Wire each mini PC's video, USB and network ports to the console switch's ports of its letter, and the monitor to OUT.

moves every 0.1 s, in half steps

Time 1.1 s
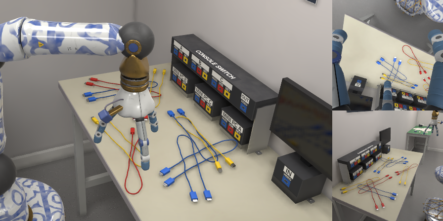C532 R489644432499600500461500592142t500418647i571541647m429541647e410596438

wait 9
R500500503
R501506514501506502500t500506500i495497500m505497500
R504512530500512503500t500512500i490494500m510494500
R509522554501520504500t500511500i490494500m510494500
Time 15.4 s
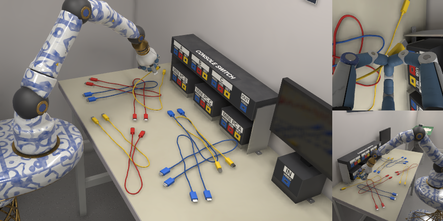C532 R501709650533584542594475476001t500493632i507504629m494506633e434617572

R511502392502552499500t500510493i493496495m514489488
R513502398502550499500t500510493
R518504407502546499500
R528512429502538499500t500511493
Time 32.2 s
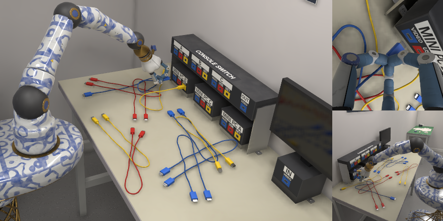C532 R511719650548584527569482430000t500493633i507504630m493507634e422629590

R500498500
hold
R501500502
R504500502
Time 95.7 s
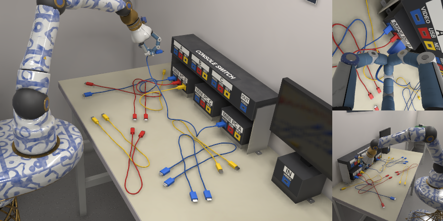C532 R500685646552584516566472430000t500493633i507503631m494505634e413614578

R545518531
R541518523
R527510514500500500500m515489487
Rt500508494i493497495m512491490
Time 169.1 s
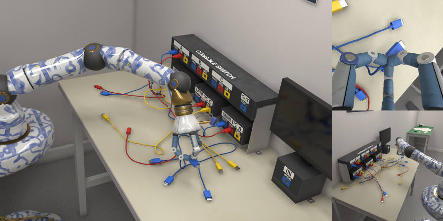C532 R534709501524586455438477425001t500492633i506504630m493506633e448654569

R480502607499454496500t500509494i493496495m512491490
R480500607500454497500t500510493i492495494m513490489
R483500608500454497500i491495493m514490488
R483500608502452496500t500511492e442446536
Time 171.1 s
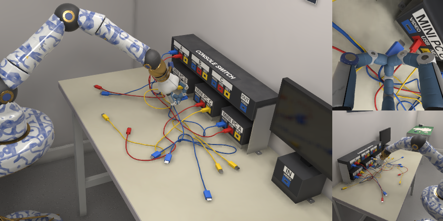C532 R530715602549582529567485428000t500492633i506504630m493507633e425628582

R532518518t500510493i492495494m512490489
R519510511t500511492i491494493m514489488
Rt500508494i494496496m510491491
hold
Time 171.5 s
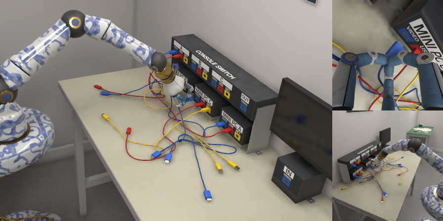C532 R534718605549582529567485428000t500492633i506504630m493507633e429633583

hold
hold
R503500500
R505502503
R508504507
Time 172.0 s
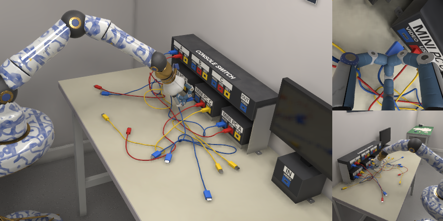C532 R535718605550582530567485428000t500492633i506504630m493507634e429633583

R508504507
R509504505
R511502504
R510504503
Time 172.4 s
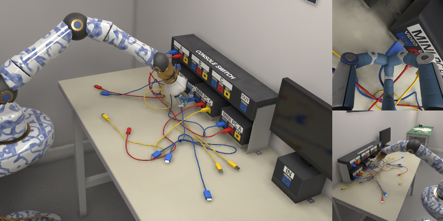C532 R537719606550582529567485428000t500492633i506504630m493507634e431635583

R510504503
R510502503
R510500503500502503500
R511498504
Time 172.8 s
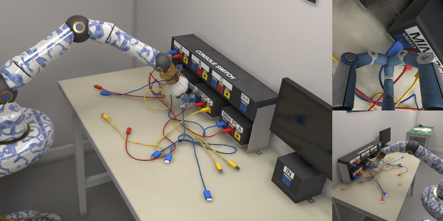C532 R539719606549582529567486427000t500492633i506504630m493507634e432638584

R511496507498502504500t500509494i493496495m511491491
R515496509498502504500t500510493i492495494m512490489
R515498509t500511492i491495493m514490488
R516500508m514489487
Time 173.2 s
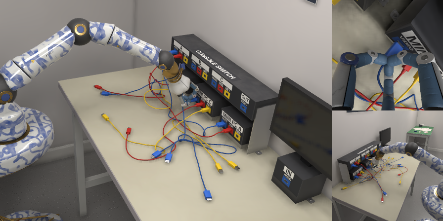C532 R540719607547584528567487427000t500492633i506503630m493506634e433641585

R520500509
R523502510
R523502510
R523500510
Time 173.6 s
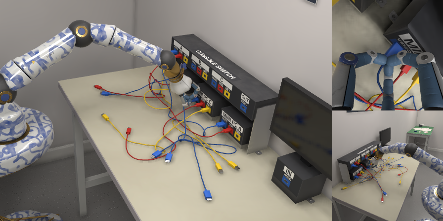C532 R541719607547584528567487427000t500491633i506503630m493506633e435642584

R527500512
R504502502500500500500
hold
hold
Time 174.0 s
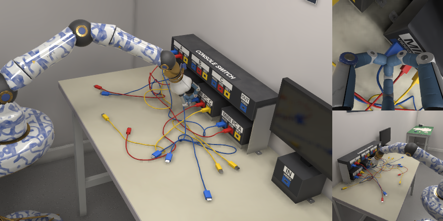C532 R541719607546584528567487427000t500491633i506503629m493506633e434642584

R505500503
hold
hold
R505500503502502499500m514490488
R501500502t500506495i496498496m508493491
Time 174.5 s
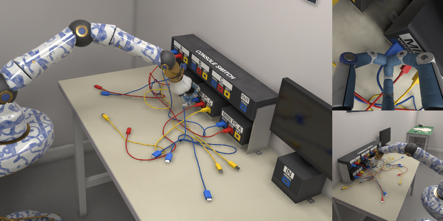C532 R541719608547584528567487427000t500491633i506503630m493506633e434641584

R497498500t500497499i504502501m499499497
R491496495t500492500i509505503m493502499
R478486489t500491500m492503499
R468474482t500494501m492503501
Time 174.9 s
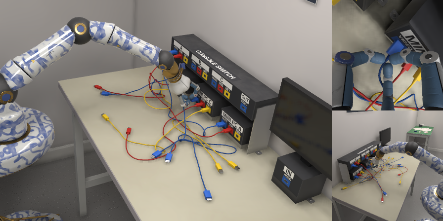C532 R539718607547584528566487426012t500485632i512507632m488507632e432638584

R455460475i503502501m496501501
R440452473498494501500m499500500
R420454489496474501500
R407462508494452502500m501500500
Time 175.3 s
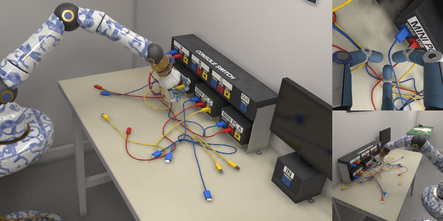C532 R526709603545584531572486432019t500483633i515508633m485509632e423624580

R400472526492436503500
R399480537490424503500e469464474
R397482544488420502500e474472483
R395482548490418500500e475476484
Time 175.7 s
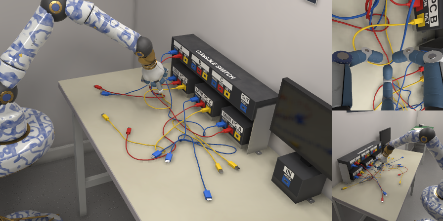C532 R504704610526586544596483477018t500483633i515508633m485509632e415615574

R397482544492418499500e479480486
R397482544492418499500e481484492
R396482546492418499500e480486498
R395482548493418498500e478490502
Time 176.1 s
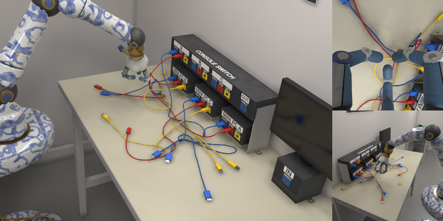C532 R481700620501589546592481535018t500483633i515508633m485509632e410610571

R395482548495418497500
R395482548495418494500
R402488547495422494500
R412500544496430495500
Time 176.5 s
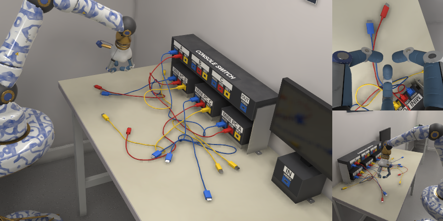C532 R459697629481591537557480580018t500483633i515508633m485509632e405608572

R438526541499448498500
R466550535500468500500
R489556524500486500500
R500546513
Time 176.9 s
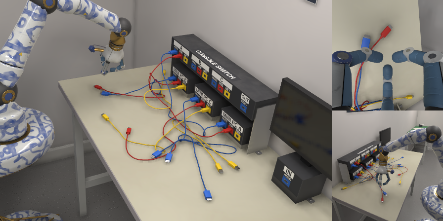C532 R451705636473591530533480592018t500483633i515508633m485509632e407612578

R502526506
hold
R502500499
hold
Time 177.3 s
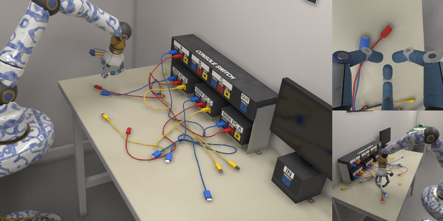C532 R451709637473591530533480592018t500483633i515508633m485509632e408613579

R499502498
R493516501503502500500
R488534504505506503500
R484554505508512507500
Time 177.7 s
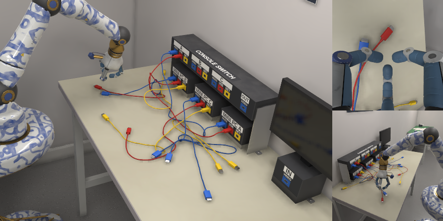C532 R449714638472590533537478590018t500483633i515508633m485509632e409614579

R478566505510514510500
R478558505509512508500e515514509
R482544504507508505500
R488530504
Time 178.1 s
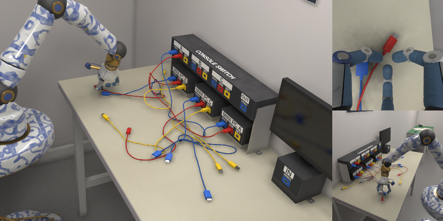C532 R445725639471587540544475586018t500483633i515508633m485509632e412616581

R492522503
R494518502
R495516504
R497510502
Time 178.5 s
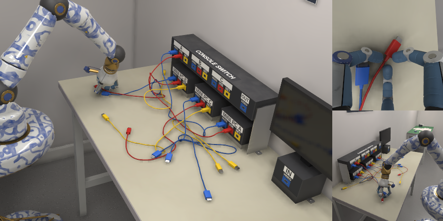C532 R444728640471587540544475586018t500483632i515508633m485509632e413618582

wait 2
R497504502
R497506502t500502501i497499500m502498500
Rt500504501i495498500m504497500
R498506504t500504501
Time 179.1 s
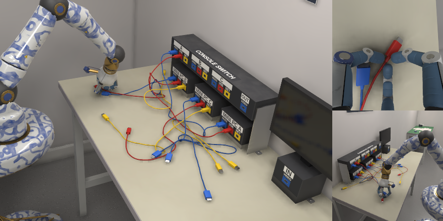C532 R443729639471587540544475586012t500486632i512507633m488507632e413618582

Rt500504501i496497500m504497501
Rt500504500i496497500m504498500
Rt500504500i496498500m504497500
Rt500505500m505497500
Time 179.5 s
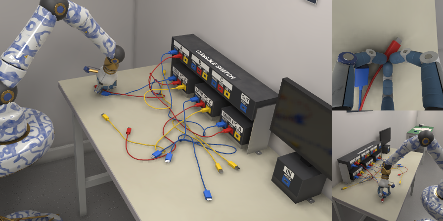C532 R443729640471587541544475586006t500489633i512506633m491505633e413618582

Rt500500499i495498500
R498506501500502500500m500500499
hold
Rt500504498i496499498m505497496
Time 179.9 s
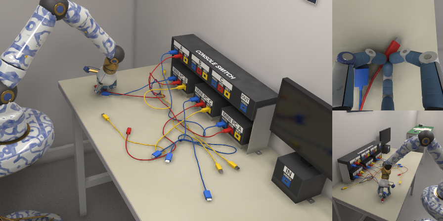C532 R443728640471586541545474586006t500489632i511506633m492505633e413618582

R500508500t500508496i492496494m510494493
R500506500t500505498i494498497m507495496
R500502500
R501494502t500504497i497499499m506494495
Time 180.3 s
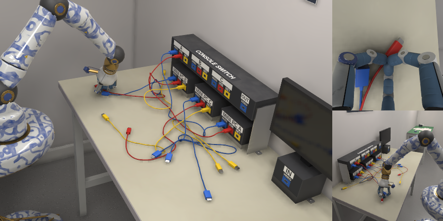C532 R443729640471587541545475586001t500490633i507504630m494506633e413618582

R503484500t500505497i497498498m507494494
R503472498t500506496i496498497
R506462495i495498497m508493493
R509456493t500507495i494498496m509493492
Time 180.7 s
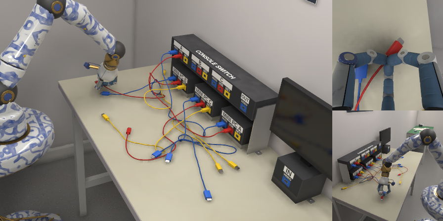C532 R445723639471587541545475586001t500490633i507503630m494506633e411616580

R511458494i494497496m510492492
R508466494
R503482498
R502494499
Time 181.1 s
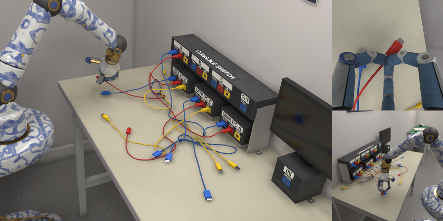C532 R446717638471587541545475586001t500490633i507503630m494506633e410613578

hold
hold
hold
R500482500
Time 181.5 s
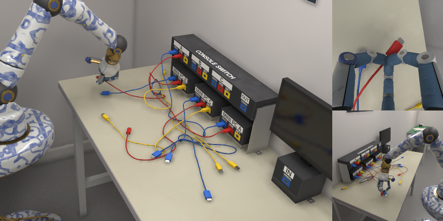C532 R446717638471587541545475586001t500490633i507503630m494506633e410613578

R500460500
R502432499
R509412495500506500500
R534418478501528502500
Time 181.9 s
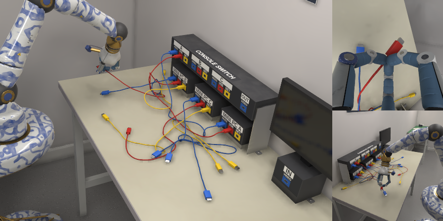C532 R448702637473587542548474584001t500490633i507503630m494506633e405609574

R561436464501550502500t500509494i492497495m511491490
R584456454504564502500t500510493i491496494m513491489
R591472451504572502500t500511493i490496493m514490488
R596480447503576500500t500509493i492497494m512491489e488490484
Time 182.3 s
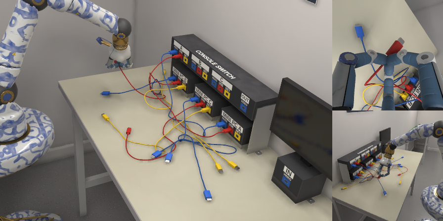C532 R466693628495585552582474551000t500491633i507503630m494506634e402605567

R594480448503576498500t500510493i490496493m513489488e488492492
R595480450503576498500t500511492m514489487
R597480449503576498500
R595480450503576498500
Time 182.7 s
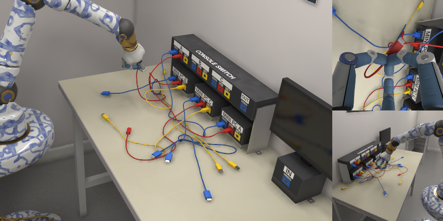C532 R487689617524584548596473499000t500491633i507503630m495506634e401604565

R594480454503576498500
R595480453502576496500
R595480455500574497500
R590482462500568497500
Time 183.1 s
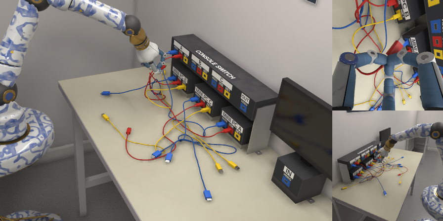C532 R508685606546584530582473449000t500491633i507503630m495506634e402607571

R583488470499558496500
R573496483499544496500
R566502496499532496500
R560510511500518497500
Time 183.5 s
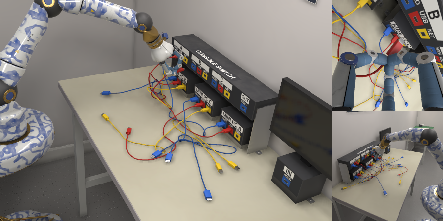C532 R523684603554583515563472427000t500491633i507503630m495506634e409615582

R556516522499508498500e545550534
R549518523e541546526
R537516521e532536515
R519508511e518520504
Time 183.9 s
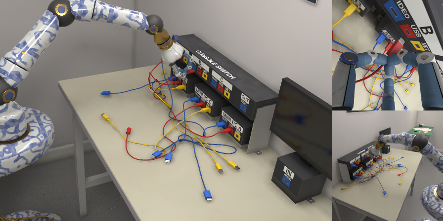C532 R533687607554583513561472426000t500491633i507503630m495506634e418625587

R507502505t500508495i493497496m510491491
R500498500502500499500
hold
Ri493497495m511490490
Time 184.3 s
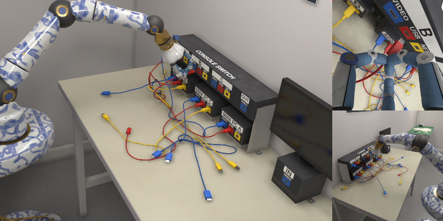C532 R533687607555583514561472426000t500492633i507503631m495507634e418626587

R501500502
R505500503
R511500504
R511500504
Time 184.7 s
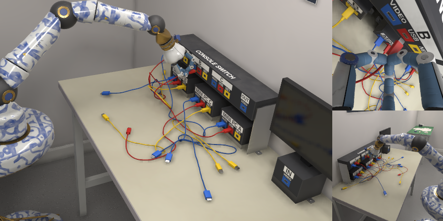C532 R534688608555583514561472426000t500492633i507503631m495506634e420627587

R510502503
R510500503
R511502501
R511502501
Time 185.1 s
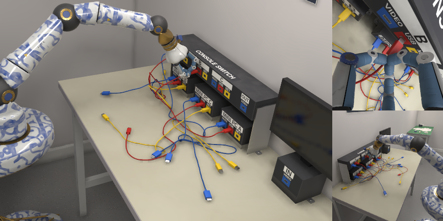C532 R537688608555583514561472426000t500492633i507503631m495506634e422629587

R510502503
R508498504504500502500
R509496505508502504500t500509494i492497495
R512496506508504504500t500510493i491496493m513489488
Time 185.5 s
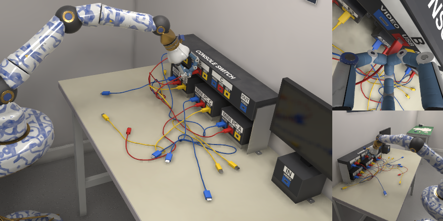C532 R538688608553583516561476424000t500491633i507502631m494506634e424630586

R513498507507502502500t500511492i490495492m514489487
R515498509i489495492m515488486
R516500508503500500500
R517500509
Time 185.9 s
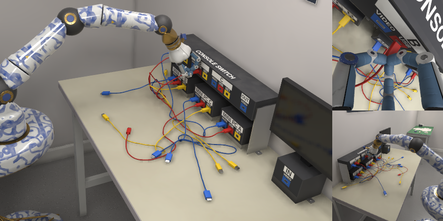C532 R539687609552584518561478423000t500491633i506502630m494506634e426632585

R522502511
R524504511
R523506510
R526502510
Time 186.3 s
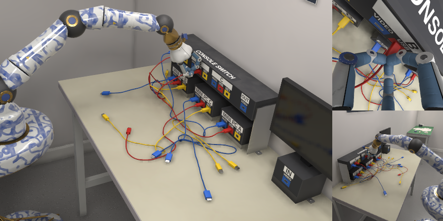C532 R540687610552584518561479424000t500490633i506502630m494506634e428633584

R504504502500500500500
hold
R505504503
hold
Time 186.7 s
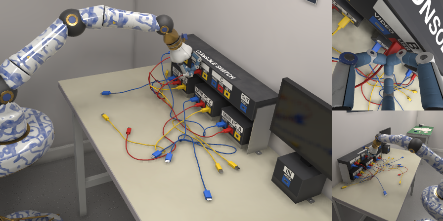C532 R540687610552584518561479424000t500491633i506502630m494506634e428632584

hold
hold
R505500503500502497500i490496492m515489486
R502500503t500507495i495499496m509493491
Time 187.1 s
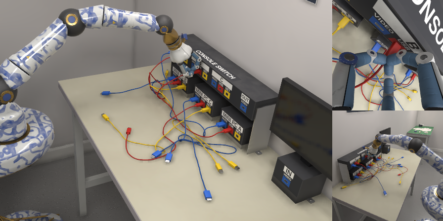C532 R540687610552583517560478423000t500491633i506502630m494506634e427632585

R497498500t500498498i503503500m498499496
R492496496t500492500i508506502m492502498
R480488491t500492500m490503499
R465476485
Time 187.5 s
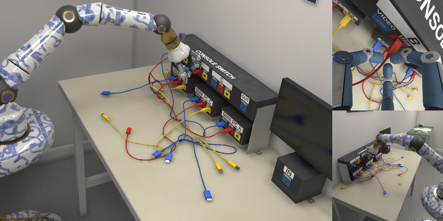C532 R537686608553583518560478423015t500484633i513507632m487508632e424629585

R449466477501498502500i503502501m496502500
R435464473500492503500m499500500
R425478480497468502500
R419494495494442505500
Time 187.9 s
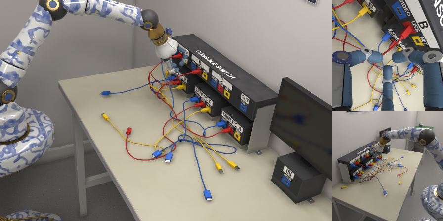C532 R523680605549584525572478434019t500482633i515508633m485509632e413617579

R422508508493424508500
R423516515491414507500
R425518518489410506500e512494470
R427518520489410506500
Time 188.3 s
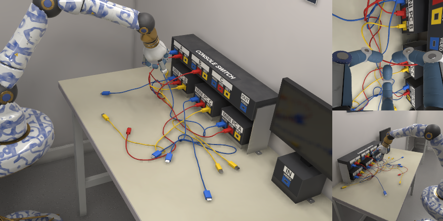C532 R506683608525587542597478489019t500482633i515508633m485509632e412611569

R428518522491412505500
R425520521490410503500
R425518521490408500500
R426518523489408499500
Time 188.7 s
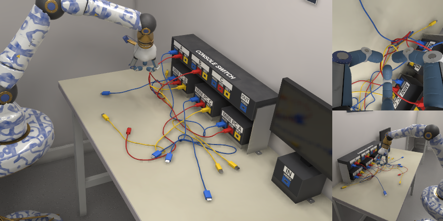C532 R489687613496591542583480551019t500482633i515508633m485509632e414612567

R426520523490410497500
R423520522490410497500
R422518524491410495500
R425518524492412493500
